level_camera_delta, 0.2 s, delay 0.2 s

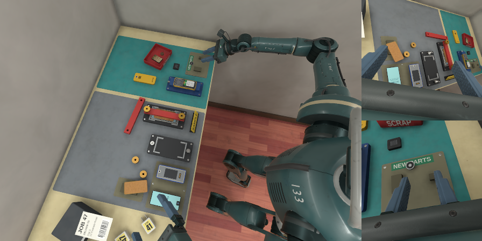R 136 793 655, -76 63 16, 21 0 98, 42. L -70 533 -63, -51 58 63, 54 -36 76, 110. Base. Camera 841, 2 94 35, 100 -2 0

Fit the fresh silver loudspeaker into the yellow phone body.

R445491489500509500500 L500500500 B500500500
